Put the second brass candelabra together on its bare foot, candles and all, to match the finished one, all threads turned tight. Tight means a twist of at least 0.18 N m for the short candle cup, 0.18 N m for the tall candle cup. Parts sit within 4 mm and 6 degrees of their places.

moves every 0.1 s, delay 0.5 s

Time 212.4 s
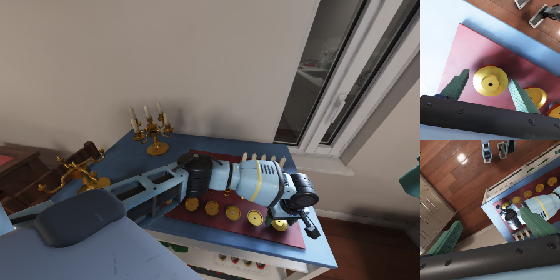C536 R563531263501600501413500550110e616513223 L564644311500600500400500496077e488576314 E530536

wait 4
L499488500
L496477501
L484475504500503500500
L469480506500505500500
L457484509500507500500e460492526
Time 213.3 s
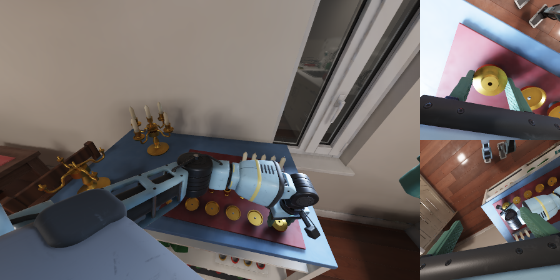C536 R563531263501600501413500550110e617513223 L564644311500600501400500496058e488576314 E530536

L450486510500508501500e454491525
L448487511500509501500e451492522
L448487510499509501500e449492518
L447488510499509501500e448492514
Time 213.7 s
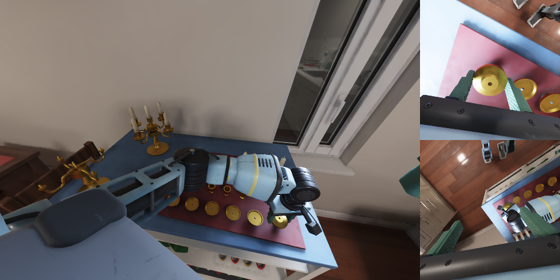C536 R563531263501600501413500550110e616513223 L561637311500600501400500497058e484573318 E530536

L447488511500509500500e448490510
L447488511500509501500e447490507
L447488510500509501500e447489503
L448488510499509501500e446489499
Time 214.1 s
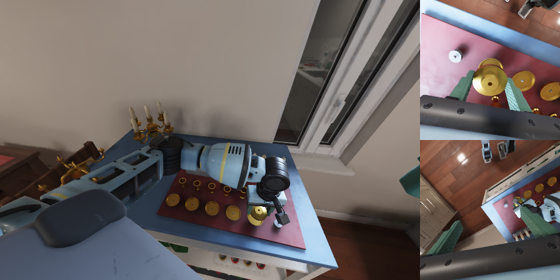C536 R563531263501600501413500550110e616513223 L541630315501600501400501509058e464570328 E530536

L448488511499509501500e446488495
L447488511500509500500e446487491
L448488510500509500500e446487487
L448487510500508501500e446488482
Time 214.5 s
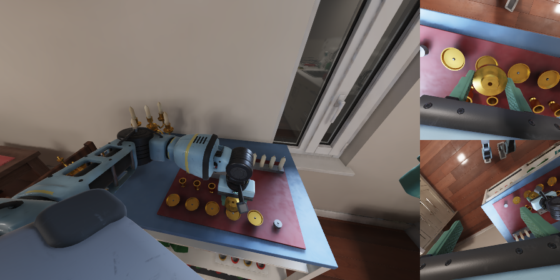C536 R563531263501600501413500550110e617513223 L518625320501600501403500523058e441566333 E530536

L448487511500508501500e449487478
L448488510500509501500e450487474
L448489510499509501500e453487471
L448488511500509500500
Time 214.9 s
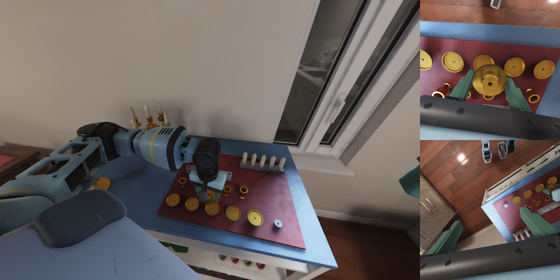C536 R563531263501600501413500550110e616513223 L495620324501600501407500536058e418561331 E530536

L448488510500508500500
L449487510500508501500
L449488510500509501500
L449488510500509501500
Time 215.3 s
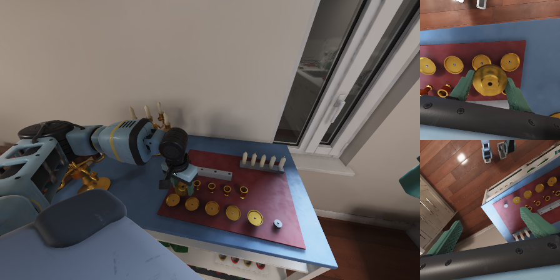C536 R563531263500600501413500550110e617513223 L472615329500600501412500548058e395556321 E530536

L449487510500509500500
L448488511500509500500
L448488511500509501500
L449489510499509501500e487499472
